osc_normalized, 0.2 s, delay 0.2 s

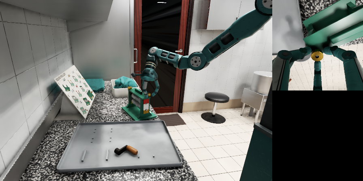R 420 364 1003, 1 0 -100, 76 -65 0, 35, tips 0 -26 152, 22 13 152, -23 13 152. Base. Camera -486 631 1358, 92 -20 -33, -20 -98 1

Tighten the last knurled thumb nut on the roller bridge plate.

[-0.001, -0.003, -0.001, -0.006, -0.002, 0.016, 0.50, 0.000, 0.000, 0.000, 0.000, 0.000, 0.000, 0.000, 0.000, 0.000, 0.000, 0.000, 0.000]
